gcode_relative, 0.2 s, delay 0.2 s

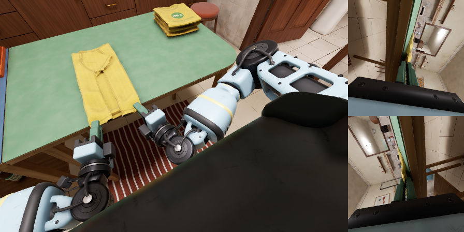R 489 -69 17, 97 20 -12, -12 0 -99, 4. L 488 64 16, 97 -21 -11, 11 0 99, 4. Base. Head -30 58. Camera 199 -34 395, 46 -27 -85, -50 -87 0

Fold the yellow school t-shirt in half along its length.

T1 G91 G1 X4.4 Y-0.5 Z9.4 A-0.2 B5.2 C0.0 S5.0
T2 G91 G1 X3.4 Y0.3 Z8.9 A-0.3 B5.1 C0.0 S4.4
